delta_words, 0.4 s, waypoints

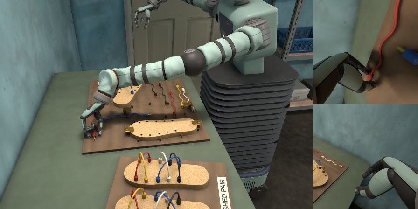R -78 406 1308, -9 88 -46, -98 -17 -12, 15, tips 13 20 105, 13 59 105, 5 37 62. L -226 608 721, 18 85 -49, 97 -6 25, 11, tips 12 -22 105, 12 -55 105, 6 -36 62. Base. Camera 632, 0 56 83, 100 0 0

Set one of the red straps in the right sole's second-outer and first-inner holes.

R right 0 close 1t500500500i500500500m500500500 L right 1 up 1 tipaway 16 tipleft 6 close 2t500499500i500501500m500500500 B500500500
